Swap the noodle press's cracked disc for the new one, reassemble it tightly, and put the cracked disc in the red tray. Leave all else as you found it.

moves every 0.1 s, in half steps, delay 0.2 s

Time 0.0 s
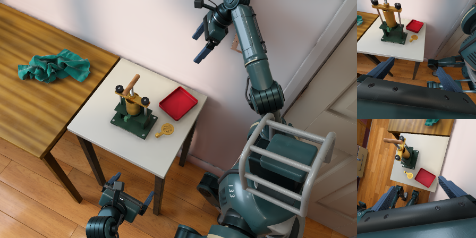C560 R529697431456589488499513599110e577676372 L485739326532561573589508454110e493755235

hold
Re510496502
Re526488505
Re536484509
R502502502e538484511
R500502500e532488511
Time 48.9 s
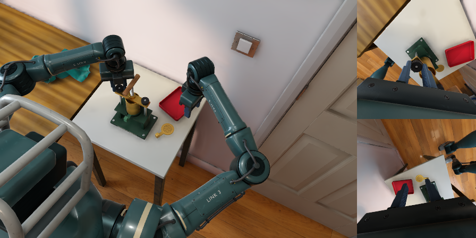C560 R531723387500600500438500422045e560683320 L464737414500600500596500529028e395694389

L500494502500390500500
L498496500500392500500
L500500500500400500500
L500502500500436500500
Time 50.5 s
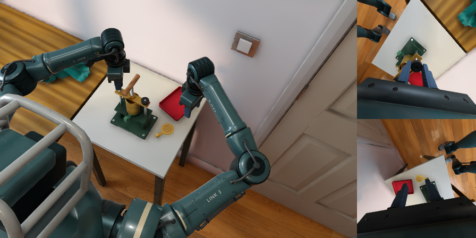C560 R531723387500600500438500422045e560683320 L464730414500600500498500600028e396693388

R444508519500492500500 L464494517500530500500e470480505
R429510526500488500500 L460520519500534500500e464498503
R419512530500486500500 L460544519500536500500e462516501
R415512530500486500500 L460560519500536500500
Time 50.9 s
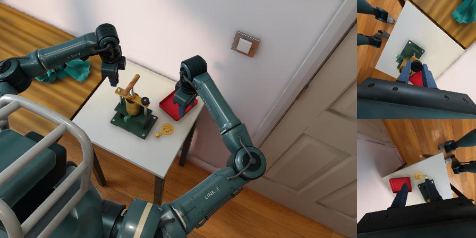C560 R524724389500600500441500420045e557684324 L460728416500600501512499599028e392690389

R413512530500488500500 L460568519500536500500
R415512530502488500500 L460566521500536500500
R421512528502488500500 L460566521500538502500
R429510524500488500500 L462568519500538502500
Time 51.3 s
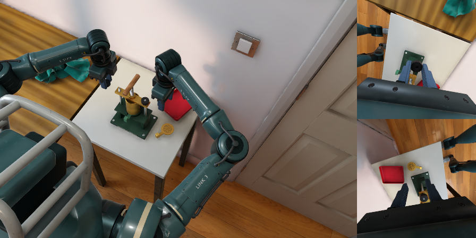C560 R505727396500600499449500414045e547684336 L451740421500600500539500592028e383695389

R446508519500490500500 L466570517500536500500
R464506513 L468572515500536500500
R484502506 L472572513500538500500
L476574513500536500500
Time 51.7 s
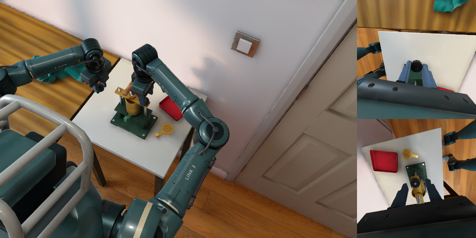C560 R490729401500600500457500410045e536684344 L443755425499600500563501578028e378701388

R500500500 L480574510500532500500
L484570508500526500500
L492558504500516500500
L498544500
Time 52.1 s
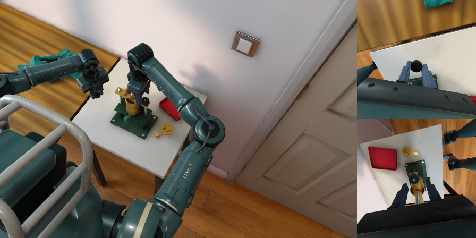C560 R488729402500600500457500410045e534685345 L437771427499600499581501558028e376708386

L500528500
L500518500
L500514500
L500512500
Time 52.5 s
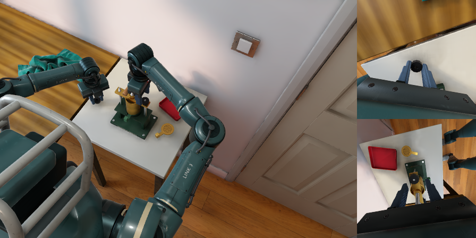C560 R488729402500600500457500410045e534685345 L436782428499600499585501552028e377712385

L500508500
hold
hold
R506512504500506502495 L500502500500500500514
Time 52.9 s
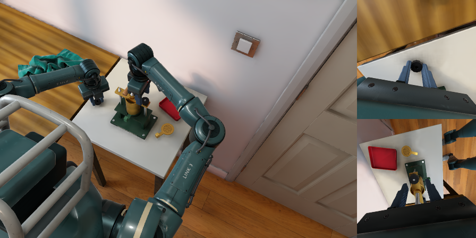C560 R488729402500600500457500410045e534685345 L436784428499600500585501552028e377713385

R512522506500512502500
R512528504500510502500
R506526502500506500500 L500496500
R500522500 L500480500502500500500
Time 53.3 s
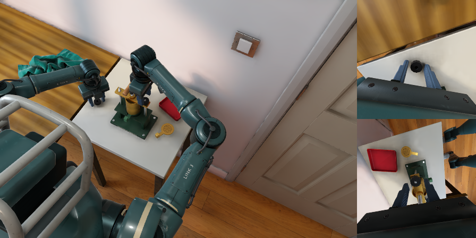C560 R489732403499600500452500412040e535686344 L436784428499600500585501552042e377713384

R498520500500500500460 L500462500504504500500
R500512500 L502452500510510500500
L502450500516518500500
L502458500522522501500
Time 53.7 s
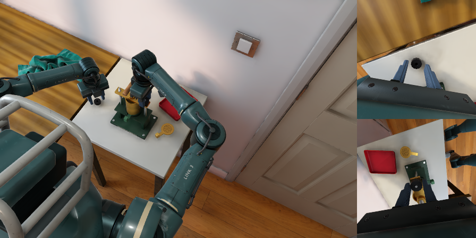C560 R490737403499600500451500413029e535689344 L436779428499600502586500550042e376711385

L502468502524524501500
L502472500524526501500
R500502500500494500500 L504472500524526501500
R500502500500456500500 L504472500524524501500
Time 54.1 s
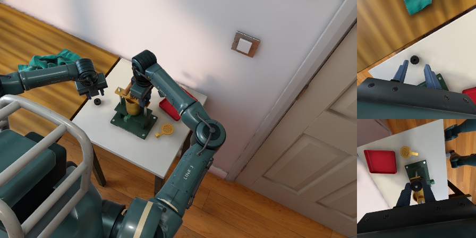C560 R490737403499600500451500413028e535689344 L437770428500598519594493534042e370707385

R500502500500412500500 L504472500524524501500
R502502500500392500500 L504472500524526501500
R502502500500390500500 L504472500524526501500
R502502500500392500500 L506472500524524501500
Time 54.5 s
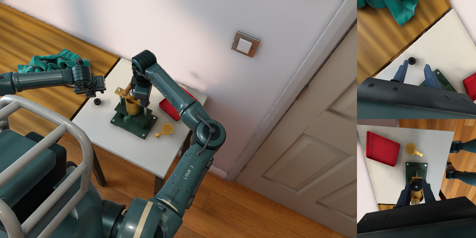C560 R490737403499600500491500400028e535689344 L437764428505593536598490514042e365704384

R500502500500390500500 L504470500524524501500
R500502500500390500500 L506470500524524501500
R500502500500392500500 L506470498524526501500
R500502500500392500500 L506470498522526501500
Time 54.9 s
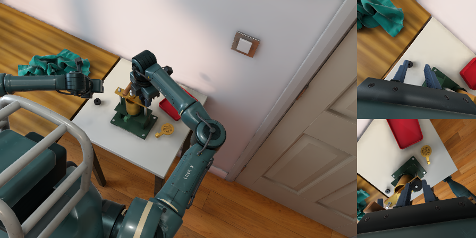C560 R490737403499600500567501426028e535688344 L438757428512585551599490493042e359702383

R500502500500390500500 L504470498524524501500e474488491
R500502500500390500500 L506470498524524501500e476488491
R500502500500390500500 L506472498524524501500e478490491
R500502500498390500500 L504474498522522501500
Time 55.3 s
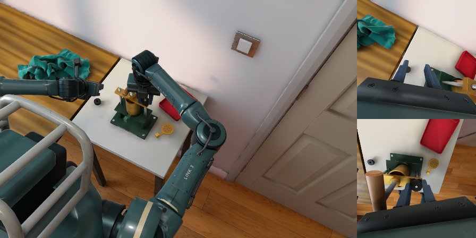C560 R490737403499600501600501497028e536688344 L440751427523575563596494472042e354700381

R500502500498392500500 L504478498516518500500
R500502500500392500500 L504488498508510500500
R500502500500392500500 L502496500504504500500
R500502500500392500500
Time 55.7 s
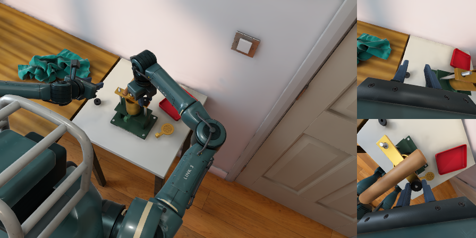C560 R490737403499600500570500572028e535688344 L441745426532565568591500458042e350698379

R500502500500392500500
R500502500500392500500
R500500500500392500500
R500500500498392500500
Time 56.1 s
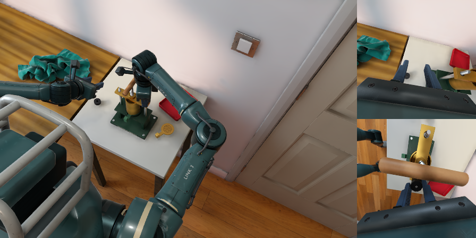C560 R490737403499600501496499600028e536688344 L441745426533565569590500457042e349698379

R500500500500390500500
R500500500500392500500
R500500500500392500500
R500500500500392500500
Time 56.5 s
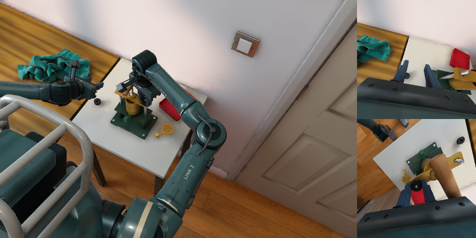C560 R490737403499600500424499565028e536688344 L441745426533565569590500457042e349698379

R500500500500392500500
R500500500500392500500
R500500498500398500500
R500500498500436500500
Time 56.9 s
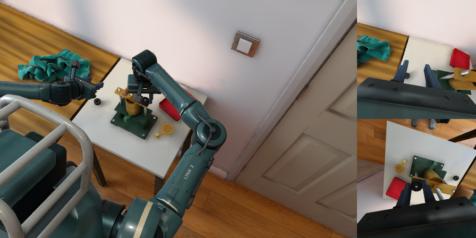C560 R490737403499600500401499489028e536688344 L441745426533565569590500457042e349698379

hold
hold
hold
R500502500500498500510
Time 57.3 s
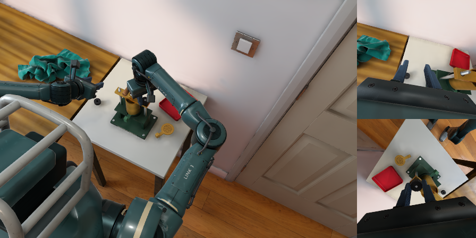C560 R490737403499600500412499453028e536688344 L441745426533565569590500457042e349698379

R500502500500504500500
R500500500500544500500
R500500500500584500500
R500500500500604500500
R500500500500608500500
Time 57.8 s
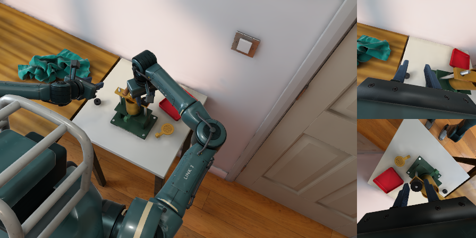C560 R490737403499600500407499464038e536688344 L441745426533565569590500457042e349698379

R500500500500608500500
R500500500500608500500
R500500500500608500500
R500500500500606500500
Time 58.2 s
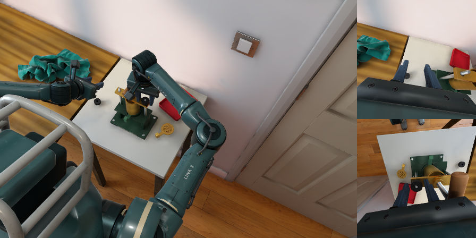C560 R490737403499600500409499542038e536688344 L441745426533565569590500457042e349698379

R500500500500606500500
R500500500500608500500
R500500500500608500500
R500500500500608500500e500492498
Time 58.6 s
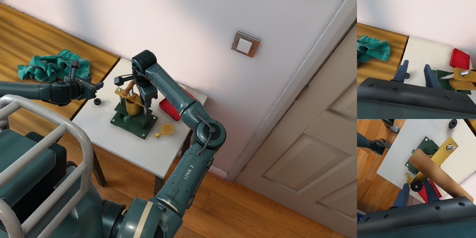C560 R490737403499600500468500595038e535688344 L441745426533565569590500457042e349698379

R500500500500608500500
R500498500500608500500
R500500500500608500500
R500500500500608500500
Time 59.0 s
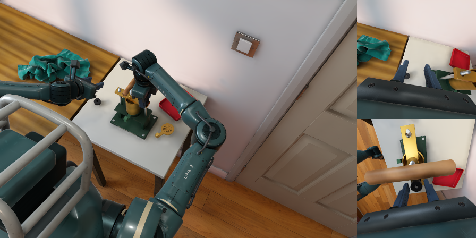C560 R490737403499600500547500588038e535687344 L441745426533565569590500457042e349698379

R500500500500606500500
R500500500500606500500
R500500500500608500500
R500500500500608500500
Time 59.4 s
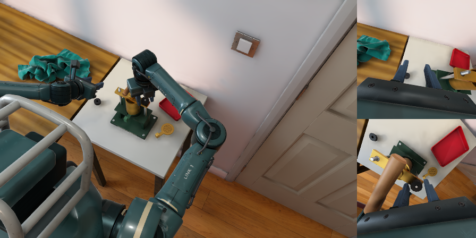C560 R490737403499600500596501527038e535687344 L441745426533565569590500457042e349698379

R500500500500608500500
R500500500500608500500
R500500500500608498500
R500500500500608498500
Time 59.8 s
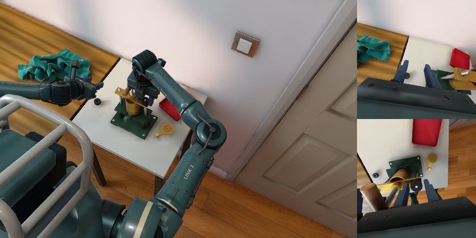C560 R490737403499600500586501448038e536688344 L441745426533565569590500457042e349698379

R500500500500608500500
R500500500500608500500
R500500500500606500500
R500500500500600500462
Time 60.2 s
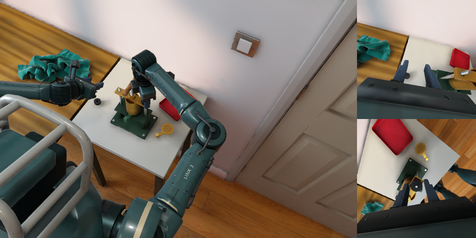C560 R490737403499600500521501402038e535688344 L441745426533565569590500457042e349698379

R500500500500568500500
R500500500500524500500
R500500500500464500500
R500500500500416500500
